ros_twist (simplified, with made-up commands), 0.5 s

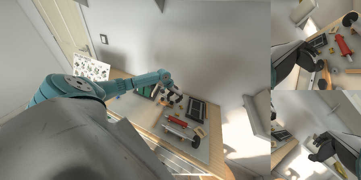R 449 -291 1183, 43 20 -88, 80 37 47, 40, tips 15 19 124, 24 74 126, 6 74 125. L 528 197 980, -3 -5 -100, -69 72 -2, 40, tips 15 -19 124, 24 -74 126, 7 -74 125. Base. Head 51 47. Camera 79 62 1502, 43 53 -73, 78 -62 0

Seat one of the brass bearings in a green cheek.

right_twist: {linear: {x: 0.000, y: 0.000, z: 0.000}, angular: {x: 0.00, y: 0.00, z: 0.00}}
right_gripper: {position: 0.040}
right_thumb: {thumb_x: 0.000, thumb_y: 0.000, thumb_z: 0.000}
right_index: {index_x: 0.000, index_y: 0.000, index_z: 0.000}
right_middle: {middle_x: 0.000, middle_y: 0.000, middle_z: 0.000}
left_twist: {linear: {x: -0.025, y: -0.135, z: -0.066}, angular: {x: 0.08, y: -0.08, z: -0.55}}
left_gripper: {position: 0.040}
left_thumb: {thumb_x: 0.000, thumb_y: 0.000, thumb_z: 0.000}
left_index: {index_x: 0.000, index_y: 0.000, index_z: 0.000}
left_middle: {middle_x: 0.000, middle_y: 0.000, middle_z: 0.000}
cmd_vel: {linear: {x: 0.000, y: 0.000}, angular: {z: 0.000}}
head: {pan: 0.00, tilt: 0.00}
